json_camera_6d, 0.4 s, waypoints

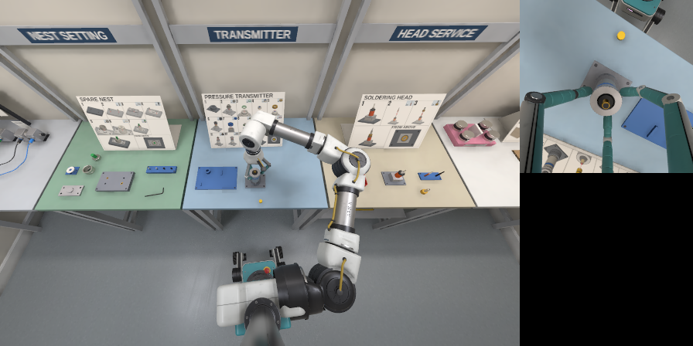R -26 -2 913, 0 45 89, -100 0 0, 51, tips 0 -34 199, 27 17 199, -26 17 200. Base. Camera 1778, 0 -45 -90
{"arm": {"position": [-0.026, -0.002, 0.913], "rotation": [0.001, 0.894, -0.448, -1.000, 0.002, 0.002], "gripper": 0.051, "thumb": [0.000, -0.034, 0.199], "index": [0.027, 0.017, 0.199], "middle": [-0.026, 0.017, 0.200]}, "base": [0.000, 0.000, 0.000]}

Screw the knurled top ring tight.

{"arm": {"position": [-0.026, -0.002, 0.912], "rotation": [0.860, 0.455, -0.233, -0.511, 0.769, -0.384], "gripper": 0.056, "thumb": [0.000, -0.035, 0.199], "index": [0.029, 0.017, 0.199], "middle": [-0.029, 0.018, 0.200]}, "base": [0.000, 0.001, 0.000]}
